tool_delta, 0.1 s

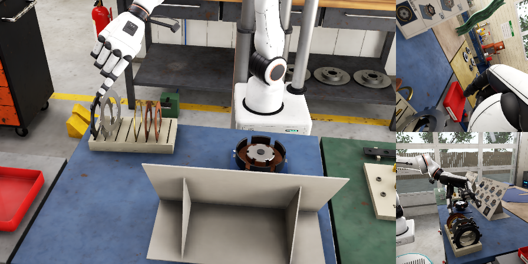R -254 630 1070, -52 85 -8, -7 -13 -99, 86, tips 21 -6 176, 21 139 179, 9 62 105, -14 57 94, -30 55 85. Base. Camera 850, 0 61 79, 100 -1 0

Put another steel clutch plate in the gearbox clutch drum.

R491502504510514513485t500513500i500490499m500500500r500500500l501500501 B500500500
